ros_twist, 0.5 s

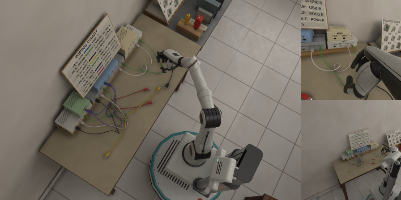R 563 -359 86, 31 33 -89, 80 -60 6, 17, tips 24 40 154, 25 93 156, 9 62 105, -14 57 94, -30 55 85. Base. Camera 233 501 1973, 13 -31 -94, -85 -52 6

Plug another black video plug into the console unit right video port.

twist: {linear: {x: -0.120, y: 0.034, z: -0.036}, angular: {x: 0.01, y: 0.04, z: 0.70}}
gripper: {position: 0.016}
thumb: {thumb_x: 0.000, thumb_y: 0.000, thumb_z: 0.000}
index: {index_x: 0.000, index_y: 0.000, index_z: 0.000}
middle: {middle_x: 0.000, middle_y: 0.000, middle_z: 0.000}
ring: {ring_x: 0.000, ring_y: 0.000, ring_z: 0.000}
little: {little_x: 0.000, little_y: 0.000, little_z: 0.000}
cmd_vel: {linear: {x: 0.000, y: 0.000}, angular: {z: 0.000}}
